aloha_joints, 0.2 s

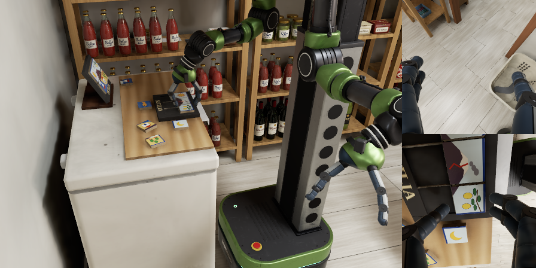R joints -26 -15 107 -21 -58 -145, 401 -101 914, -2 0 -100, -100 6 2, 59, tips 0 -38 145, 12 38 147, -12 38 147. L joints 90 -1 98 54 -102 25, 242 653 1012, 55 50 -67, 58 -81 -13, 126, tips 0 75 145, 12 -74 147, -12 -74 147. Torso joints 798. Base. Camera 684 1091 1536, -23 -81 -53, -96 28 -1
[1.576, -0.014, 1.717, 0.942, -1.788, 0.431, 1.00, 0.000, 0.075, 0.145, 0.012, -0.074, 0.147, -0.012, -0.074, 0.147, -0.452, -0.265, 1.859, -0.372, -1.008, -2.525, 0.47, 0.000, -0.038, 0.145, 0.012, 0.038, 0.147, -0.012, 0.038, 0.147, 0.798, 0.000, 0.000, 0.000]

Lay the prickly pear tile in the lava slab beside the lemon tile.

[1.576, -0.014, 1.717, 0.942, -1.788, 0.431, 1.00, 0.000, 0.075, 0.145, 0.012, -0.074, 0.147, -0.012, -0.074, 0.147, -0.493, -0.285, 1.907, -0.426, -0.909, -2.466, 0.51, 0.000, -0.041, 0.145, 0.012, 0.040, 0.147, -0.012, 0.040, 0.147, 0.798, 0.000, 0.000, 0.000]
